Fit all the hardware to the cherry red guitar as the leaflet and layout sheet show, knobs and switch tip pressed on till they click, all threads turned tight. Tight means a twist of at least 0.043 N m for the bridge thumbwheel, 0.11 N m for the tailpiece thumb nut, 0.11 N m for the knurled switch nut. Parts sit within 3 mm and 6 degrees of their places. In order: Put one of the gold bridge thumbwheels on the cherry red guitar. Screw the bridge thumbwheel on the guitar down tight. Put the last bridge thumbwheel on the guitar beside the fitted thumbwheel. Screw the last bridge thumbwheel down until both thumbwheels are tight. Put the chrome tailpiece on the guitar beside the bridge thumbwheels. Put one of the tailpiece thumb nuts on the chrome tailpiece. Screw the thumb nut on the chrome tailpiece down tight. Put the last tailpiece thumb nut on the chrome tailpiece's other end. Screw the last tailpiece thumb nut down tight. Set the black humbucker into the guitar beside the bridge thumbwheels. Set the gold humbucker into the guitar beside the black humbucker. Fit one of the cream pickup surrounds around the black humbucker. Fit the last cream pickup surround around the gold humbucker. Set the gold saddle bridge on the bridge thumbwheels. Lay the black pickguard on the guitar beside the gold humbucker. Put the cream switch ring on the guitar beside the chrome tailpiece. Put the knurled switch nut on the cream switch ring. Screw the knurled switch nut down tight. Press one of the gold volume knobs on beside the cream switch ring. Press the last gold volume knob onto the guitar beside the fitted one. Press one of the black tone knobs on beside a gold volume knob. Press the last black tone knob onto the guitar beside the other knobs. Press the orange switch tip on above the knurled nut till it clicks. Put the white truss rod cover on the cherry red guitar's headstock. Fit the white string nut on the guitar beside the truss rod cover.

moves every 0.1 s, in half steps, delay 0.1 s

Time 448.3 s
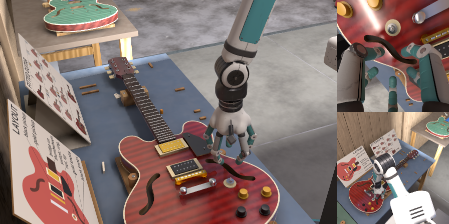C534 R533672455504600499449503586066t500459647i539487647m524533647r476533647l459487647e572516459

R456498625501488497500t500489500i512496500m507510500r493510500l488496500
R456500625501488497500t500489500i512496500m507510500r493510500l488496500
R456500625501490497500t500489500i512496500m507510500r493510500l488496500
R455500624501490497500t500488500i512496500m507510500r493510500l488496500
R455502624500488496500t500488500i512496500m507510500r493510500l489497500
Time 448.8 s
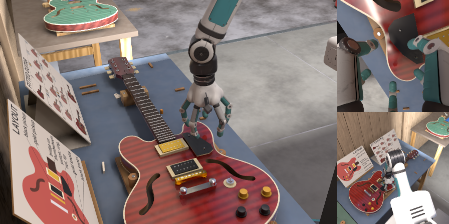C534 R521672488507600498441506581101t500441647i556482647m534547647r466547647l442481647e567521479

R455504624498488496500t500490500m506508500r494508500l491497500
R457508623499490498500l496499500
R458514622501490497500
R459522619501490497500
R462536607499492498500
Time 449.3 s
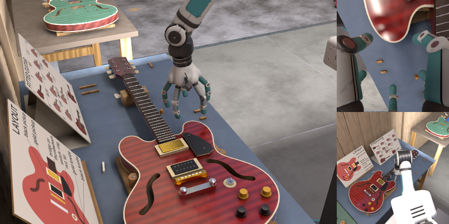C534 R508675520511599497433510574123t500430647i566479647m541556647r459556647l433478647e562533497

R470550587500494500500
R483552551
R494546519503498501500
R500526500
hold
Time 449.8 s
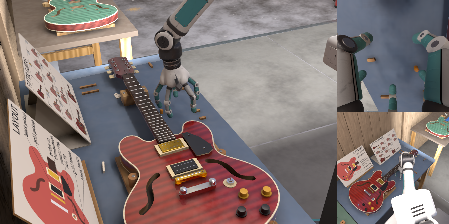C534 R502688536513599497430511571124t500430647i566479647m541556647r459556647l433478647e558551507

hold
hold
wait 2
R503498496
R504498494
hold
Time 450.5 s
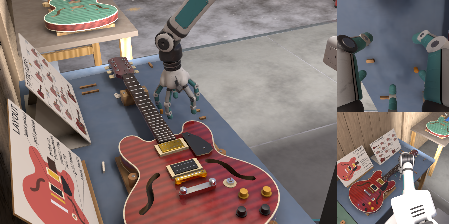C534 R502688536512599498430510571124t500430647i566479647m541556647r459556647l433478647e558551507

hold
hold
R501506502
R500516504
R501524502
R502524499
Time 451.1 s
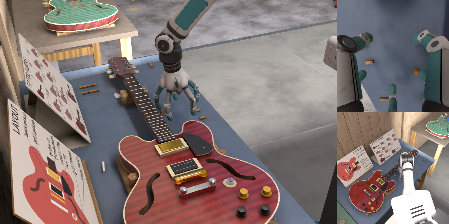C534 R502690536512599498430510571124t500430647i566479647m541556647r459556647l433478647e557553507

R504522498
R503514501
R504508504
R508500512
R513498518
